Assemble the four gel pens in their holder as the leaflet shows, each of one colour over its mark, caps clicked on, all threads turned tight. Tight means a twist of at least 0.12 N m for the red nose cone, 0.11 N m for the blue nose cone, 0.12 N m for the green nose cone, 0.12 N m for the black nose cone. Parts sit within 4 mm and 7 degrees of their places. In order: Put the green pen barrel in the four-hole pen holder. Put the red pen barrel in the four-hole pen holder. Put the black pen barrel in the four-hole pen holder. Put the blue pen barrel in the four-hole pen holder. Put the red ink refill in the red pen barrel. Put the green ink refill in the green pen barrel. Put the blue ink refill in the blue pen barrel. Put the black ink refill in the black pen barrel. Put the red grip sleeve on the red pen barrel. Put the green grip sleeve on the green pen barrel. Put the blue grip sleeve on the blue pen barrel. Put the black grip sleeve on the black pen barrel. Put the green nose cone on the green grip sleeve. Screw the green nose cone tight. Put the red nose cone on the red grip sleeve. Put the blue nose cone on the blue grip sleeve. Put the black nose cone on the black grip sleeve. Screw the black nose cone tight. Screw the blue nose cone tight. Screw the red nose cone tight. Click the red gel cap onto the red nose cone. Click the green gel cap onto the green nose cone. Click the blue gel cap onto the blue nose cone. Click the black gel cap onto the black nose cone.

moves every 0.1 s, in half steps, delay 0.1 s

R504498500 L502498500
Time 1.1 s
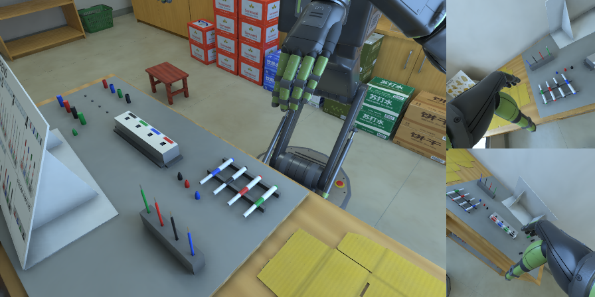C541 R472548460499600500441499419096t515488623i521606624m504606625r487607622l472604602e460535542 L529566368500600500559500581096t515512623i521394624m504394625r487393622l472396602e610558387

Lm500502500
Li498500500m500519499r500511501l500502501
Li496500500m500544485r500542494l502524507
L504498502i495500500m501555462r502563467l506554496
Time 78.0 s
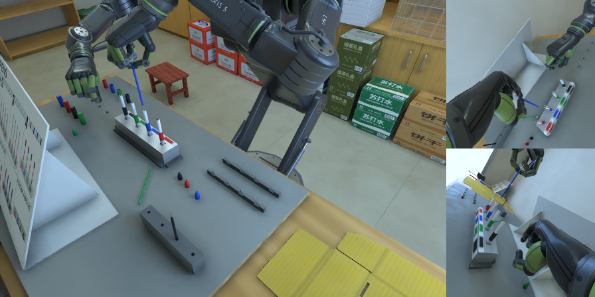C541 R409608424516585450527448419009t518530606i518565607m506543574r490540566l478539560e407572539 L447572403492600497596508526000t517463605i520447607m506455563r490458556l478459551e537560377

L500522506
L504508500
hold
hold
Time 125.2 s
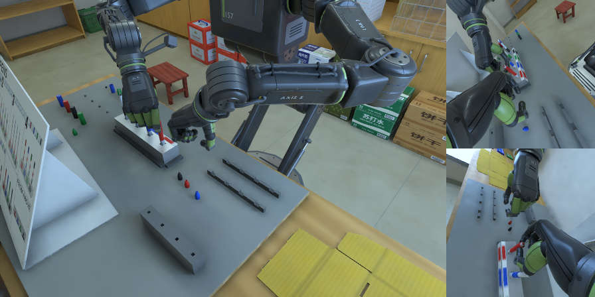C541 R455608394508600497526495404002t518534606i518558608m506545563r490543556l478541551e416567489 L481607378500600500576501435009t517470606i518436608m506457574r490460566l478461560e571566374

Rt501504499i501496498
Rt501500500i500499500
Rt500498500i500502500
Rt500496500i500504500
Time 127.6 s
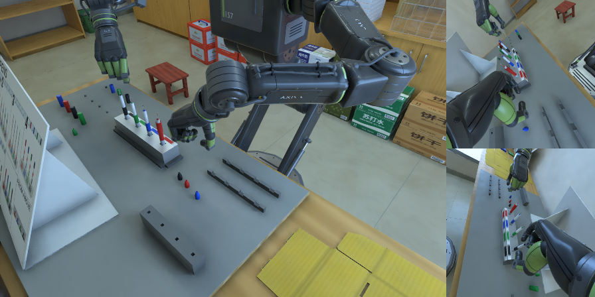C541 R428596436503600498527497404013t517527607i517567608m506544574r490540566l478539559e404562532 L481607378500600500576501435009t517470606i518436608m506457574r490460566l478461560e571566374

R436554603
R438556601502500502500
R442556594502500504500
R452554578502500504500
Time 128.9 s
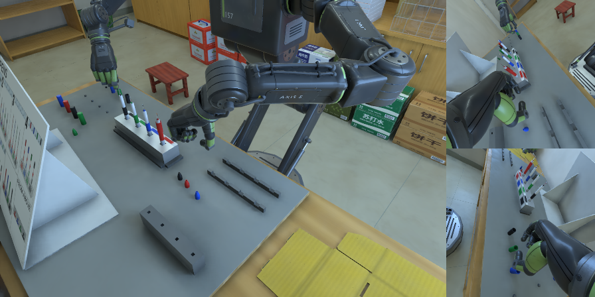C541 R406620471499600500527500404013t517527607i517567608m506544574r490540566l478539559e413562566 L481607378500600500576500435009t517470606i518436608m506457574r490460566l478461560e571566374

R502498496
hold
hold
hold
R502514502
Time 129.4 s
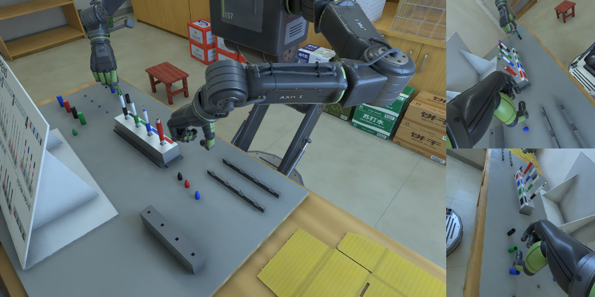C541 R406620471499600500527500404013t517527607i517567608m506544574r490540566l478539559e413562566 L481607378500600500576500435009t517470606i518436608m506457574r490460566l478461560e571566374

R502532502
R502538502
R502530500t500505500i500495500
R502516500500500502500
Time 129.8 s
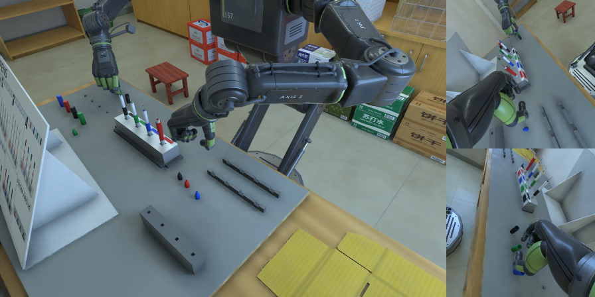C541 R406626471499600500527500404013t517527607i517567608m506544574r490540566l478539559e413564565 L481607378500600500576500435009t517470606i518436608m506457574r490460566l478461560e571566374

Ri500495500
Ri500495500
Rt500501500i500495500
Rt500502500i500495500
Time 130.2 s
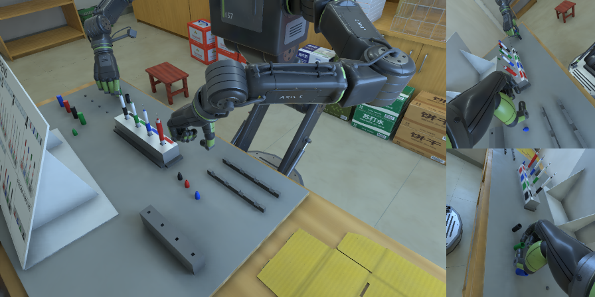C541 R406628471498600500527500404005t517532607i518561608m506544574r490540566l478539559e413565565 L481607378500600500576500435009t517470606i518436608m506457574r490460566l478461560e571566374

Ri500499500
Rt501501499i501498499
Rt501503497i501496497m500500497r500500497l501501498
Rt501504497i501495497
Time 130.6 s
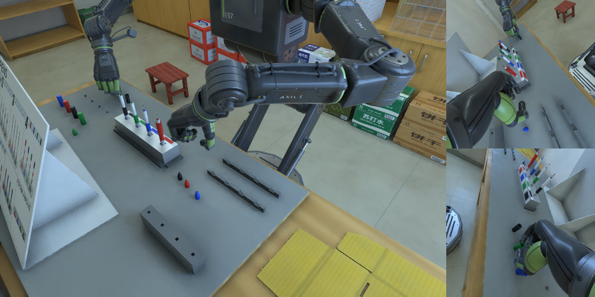C541 R406628471498600500527500404003t517533607i518559608m506544574r490540566l478539559e413565565 L481607378500600500576500435009t517470606i518436608m506457574r490460566l478461560e571566374

Rt501505497i501494497m500500497r500500497l501501497
Rt500505498m500500497r500500497
Rm500500497r500500497l500500498
Ri501494497m500500497r500500497l500500498
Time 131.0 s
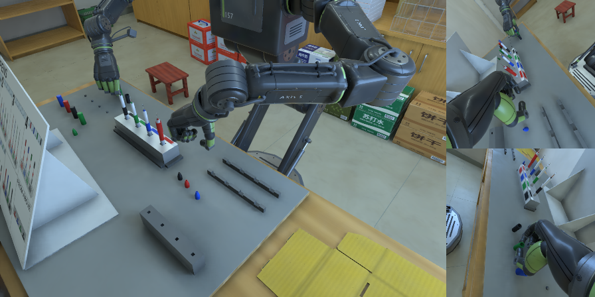C541 R406628471498600500527500404002t518534606i519558607m506544570r490541562l479540556e413565565 L481607378500600500576500435009t517470606i518436608m506457574r490460566l478461560e571566374

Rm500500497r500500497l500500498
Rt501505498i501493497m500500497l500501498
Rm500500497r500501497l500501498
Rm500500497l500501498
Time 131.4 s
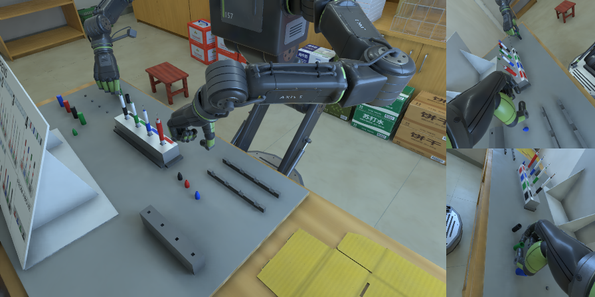C541 R406628471498600500527500404001t518534606i519558607m506544566r490540559l479540554e413565565 L481607378500600500576500435009t517470606i518436608m506457574r490460566l478461560e571566374

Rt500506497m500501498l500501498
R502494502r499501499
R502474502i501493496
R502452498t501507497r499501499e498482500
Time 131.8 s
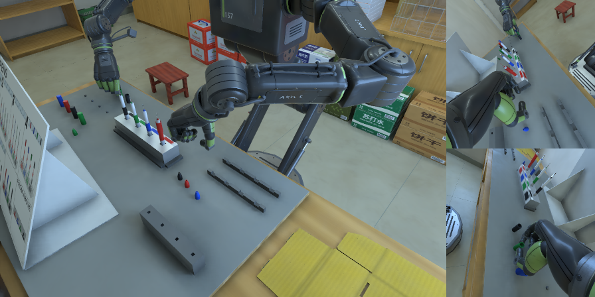C541 R406628471498600500527500404002t517534606i519557608m506545563r490542557l478542551e413564565 L481607378500600500576500435009t517470606i518436608m506457574r490460566l478461560e571566374

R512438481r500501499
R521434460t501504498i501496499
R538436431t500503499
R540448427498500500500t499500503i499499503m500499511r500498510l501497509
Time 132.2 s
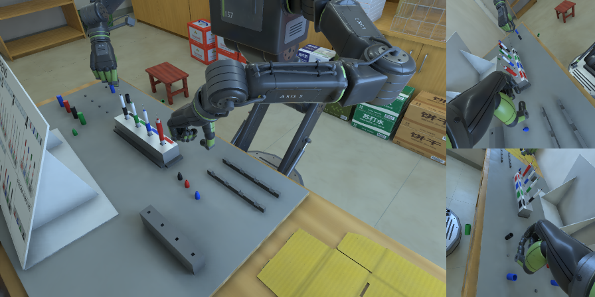C541 R408617467498600500527500404000t518540604i520551605m506545563r490543556l478542551e412562563 L481607378500600500576500435009t517470606i518436608m506457574r490460566l478461560e571566374

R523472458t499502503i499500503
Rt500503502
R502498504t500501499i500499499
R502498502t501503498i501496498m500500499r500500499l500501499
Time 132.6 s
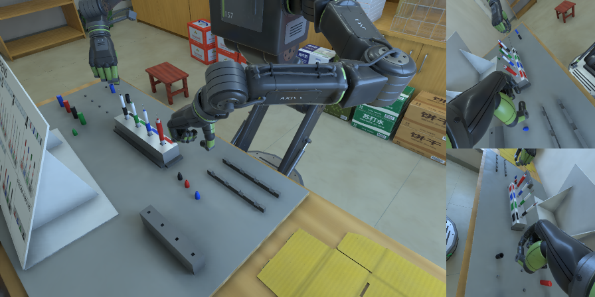C541 R413610457498600499526499404000t517540607i519552609m507544573r490540565l479539560e409563554 L481607378500600500576501435009t517470606i518436608m506457574r490460566l478461560e571566374

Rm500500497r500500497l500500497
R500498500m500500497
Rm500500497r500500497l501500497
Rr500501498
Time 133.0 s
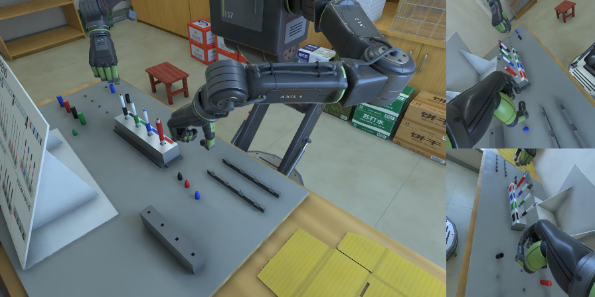C541 R413610457498600499526499404000t518540607i520551608m507544571r490540563l479539557e409563554 L481607378500600500576500435009t517470606i518436608m506457574r490460566l478461560e571566374

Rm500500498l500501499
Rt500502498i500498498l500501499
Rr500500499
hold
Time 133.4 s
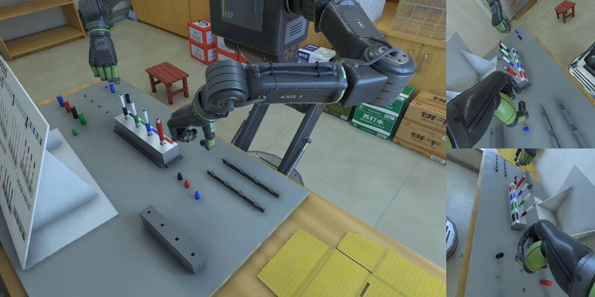C541 R413610457498600499526499404000t518540606i519551608m507544569r490541561l479540555e409563555 L481607378500600500576501435009t517470606i518436608m506457574r490460566l478461560e571566374

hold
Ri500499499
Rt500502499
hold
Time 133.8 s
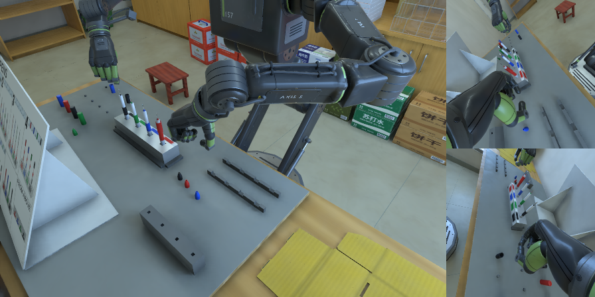C541 R413610457498600499526499404000t517540606i519551607m507544568r490541560l479540555e409563555 L481607378500600500576501435009t517470606i518436608m506457574r490460566l478461560e571566374

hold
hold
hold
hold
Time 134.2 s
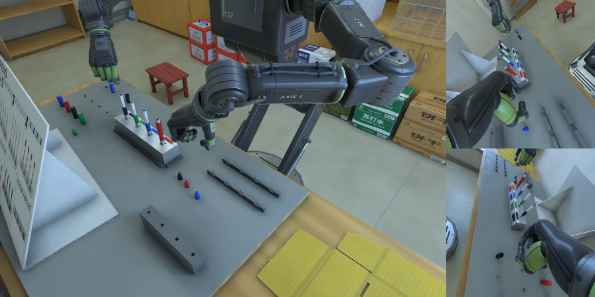C541 R413610457498600499526499404000t517540606i519551607m507544568r490541560l479540555e409563555 L481607378500600500576500435009t517470606i518436608m506457574r490460566l478461560e571566374

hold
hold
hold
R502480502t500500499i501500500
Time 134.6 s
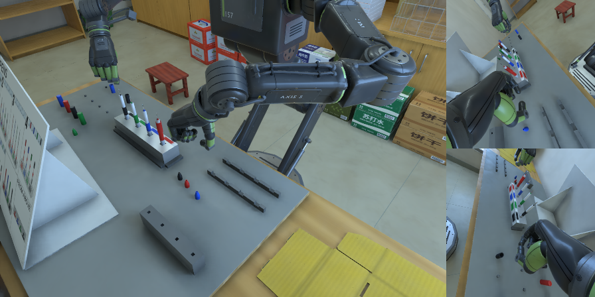C541 R413610457498600499526499404000t517540606i519551607m507544568r490541560l479540555e409563555 L481607378500600500576500435009t517470606i518436608m506457574r490460566l478461560e571566374

R497464508t500498500i500504500m500500502r500500502l500500502
R484474529t500489502i498514501l500499504
R468498552502500500500t500487502i498515501m500500506l500499504
R450524574i498511500r500500502
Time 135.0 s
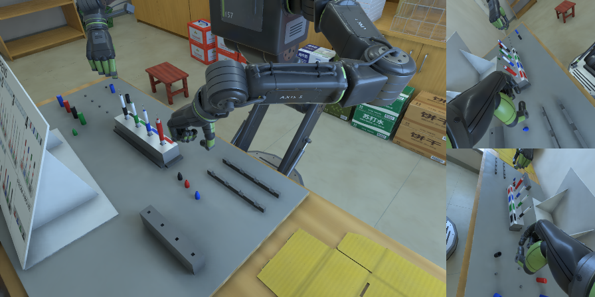C541 R412605458498600498527499404000t517538606i520554607m507544569r490541562l479540556e409561557 L481607378500600500576501435009t517470606i518436608m506457574r490460566l478461560e571566374

R441540584t500496499r500500502
R448548578i500501500r500500502
R461548559t500501499i500499500r500500502
R479542532
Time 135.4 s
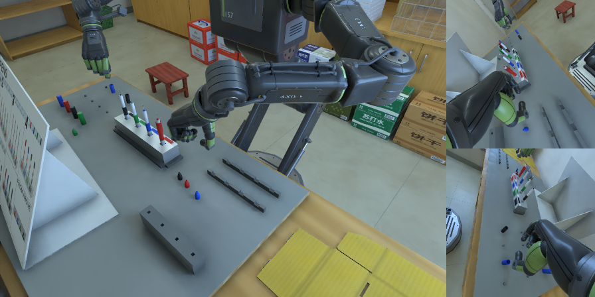C541 R400613476498600499526500404014t517527607i517568608m507544575r490541564l478539559e415559569 L481607378500600500576500435009t517470606i518436608m506457574r490460566l478461560e571566374

R493532511r500499501
R500518502
hold
hold
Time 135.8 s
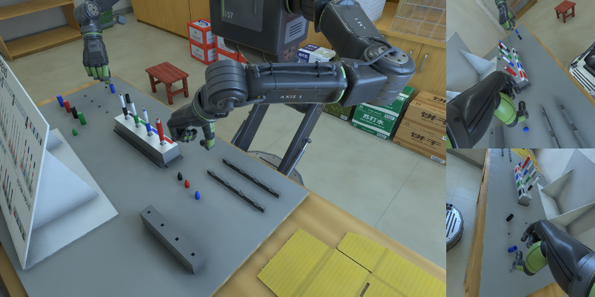C541 R397620480498600500527500404013t517527606i517567608m507544575r490540566l478539559e416560571 L481607378500600500576500435009t517470606i518436608m506457574r490460566l478461560e571566374

hold
R504514500502500500500
R504532500
R504536500
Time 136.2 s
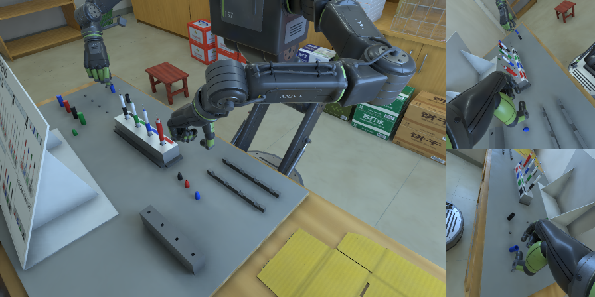C541 R398623480498600501527501404012t517527606i517567608m507544575r490540566l478539559e416560570 L481607378500600500576500435009t517470606i518436608m506457574r490460566l478461560e571566374

R502528500t501504500i501495500
R502514500
Rt500504500i500495500
Ri500495500
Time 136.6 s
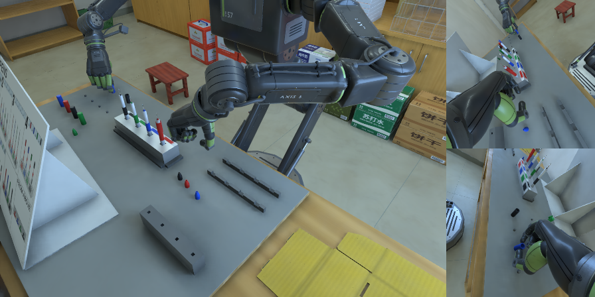C541 R398628480498600501527501404008t518530606i518563608m507544575r490540566l478539559e415562569 L481607378500600500576500435009t517470606i518436608m506457574r490460566l478461560e571566374

Rt500502500i501495500
Rt500502500i501495500
Rt500499499i500499499
Rt500502498i500497498m500500498r500500499l501500499
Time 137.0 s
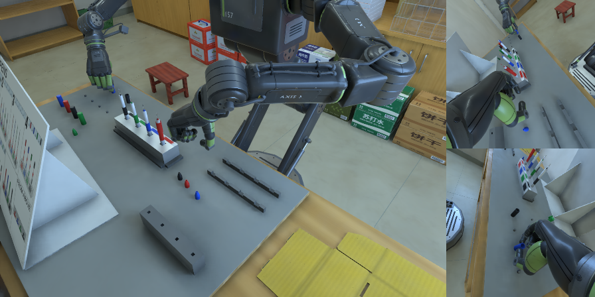C541 R398628480498600501527501404003t517532607i519558608m507544575r490540566l478539559e415562569 L481607378500600500576500435009t517470606i518436608m506457574r490460566l478461560e571566374

Rt501506497i501495496m500500497r500500497l501500497
Rt501507497i501494496m500500497
Rt501507498i502493497m500500497r500500497l501500497
Ri501492497m500500497r500500497l501500498
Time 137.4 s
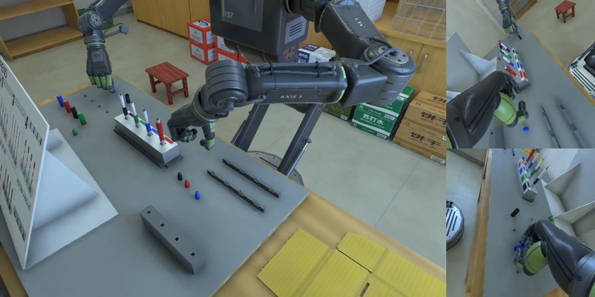C541 R398628480498600501527501404002t518534605i518558607m507544572r490540563l479539557e415562569 L481607378500600500576500435009t517470606i518436608m506457574r490460566l478461560e571566374

Rm500500497l500500498
Rt500507497m500500497r500500497l500500498
hold
Rm500500497r500501497l500501498
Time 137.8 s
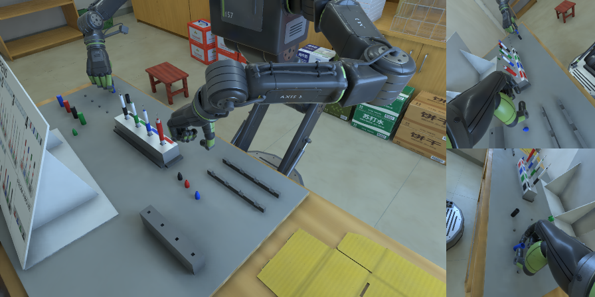C541 R398628480498600501527501404002t518534606i518557608m507544568r490540560l479539554e415562569 L481607378500600500576500435009t517470606i518436608m506457574r490460566l478461560e571566374

hold
Rm500500497l500501498
Rr499501499l500501499
R502496500
R502478500m500501498r500501499l500501499
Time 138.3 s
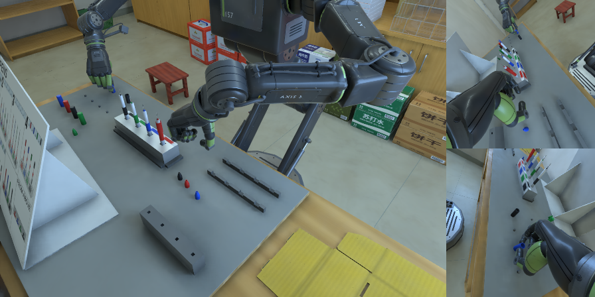C541 R398628480498600501527501404002t518534606i518557608m507544564r490541557l478541552e415562569 L481607378500600500576500435009t517470606i518436608m506457574r490460566l478461560e571566374

R502454498
R511440485
R525438468r499502499
R543444437498498498500e479500462
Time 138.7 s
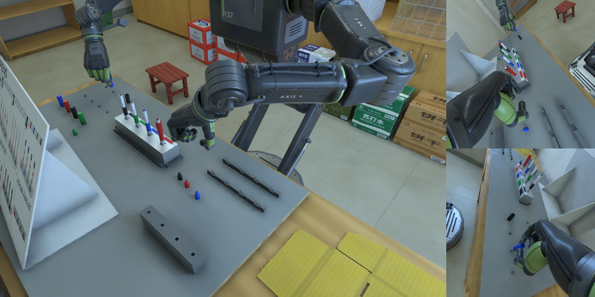C541 R398620479498600501526501404002t518534606i518557608m507545562r490542556l478542551e415561570 L481607378500600500576500435009t517470606i518436608m506457574r490460566l478461560e571566374

R559452412
R566454399498500500500
R568454399498500500500
R568454401
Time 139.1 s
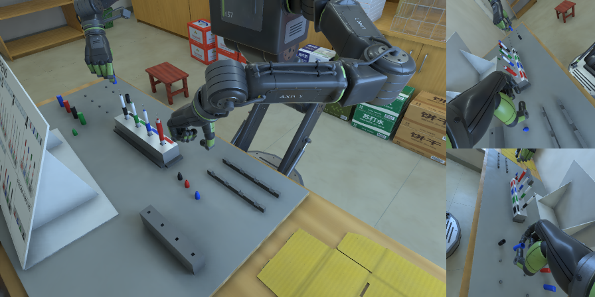C541 R409610461499600499527500404002t518534606i518557608m507545562r489543556l478542551e410562558 L481607378500600500576500435009t517470606i518436608m506457574r490460566l478461560e571566374

R568454401498500500500e476502398
R568454401496500500500e482496392
R566454401e488490393
R566456403496500500500
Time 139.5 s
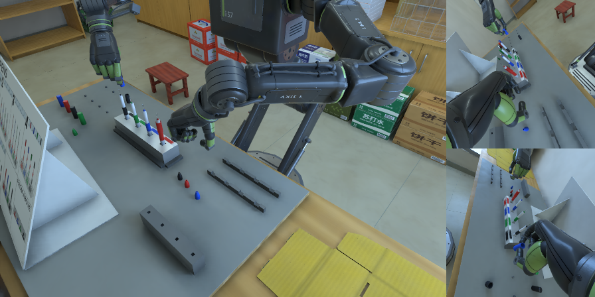C541 R423600439500600497527498404002t518534606i518557608m507545562r489543556l478542551e405563536 L481607378500600500576500435009t517470606i518436608m506457574r490460566l478461560e571566374

R568454401
R566454401
R564458405496500500500
R554474424
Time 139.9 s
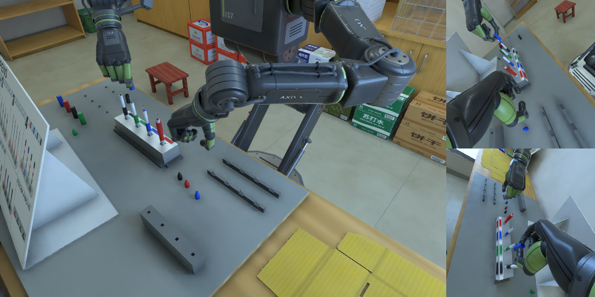C541 R437591417500600496527496404002t518534606i518557608m507545562r489543556l478542551e406560511 L481607378500600500576500435009t517470606i518436608m506457574r490460566l478461560e571566374

R538494447
R520512472
R507522491
R500516502
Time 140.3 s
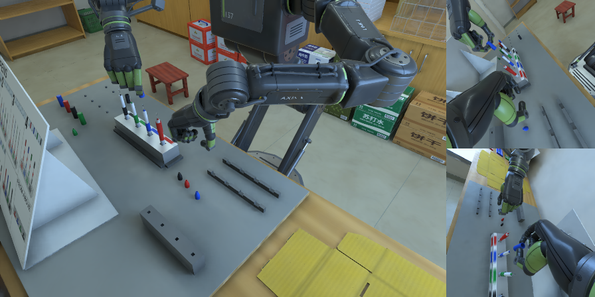C541 R446589404501600495527495404002t518534606i518557608m507545562r489543556l478542551e410559497 L481607377500600500576501435009t517470606i518436608m506457574r490460566l478461560e571566374

R500506504498500500500
hold
hold
hold
